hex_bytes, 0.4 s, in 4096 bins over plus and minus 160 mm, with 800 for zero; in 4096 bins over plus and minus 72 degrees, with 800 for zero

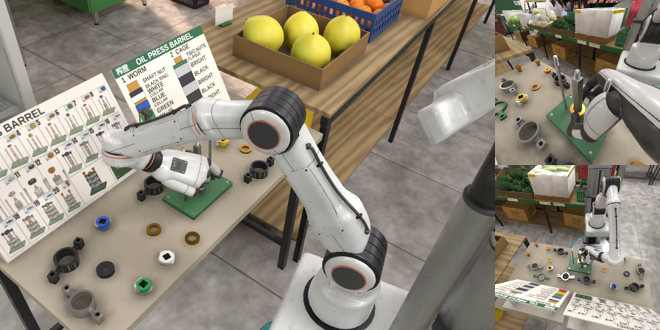R -90 886 929, 12 82 56, 98 0 -22, 17, tips 25 40 155, 25 92 157, 9 64 88, -15 61 79, -31 59 72. Base. Camera 959, 4 67 74, 100 -6 0

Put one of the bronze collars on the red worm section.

76B80C8CF800800800FD3800800800800800800800800800800800800800800800800800800
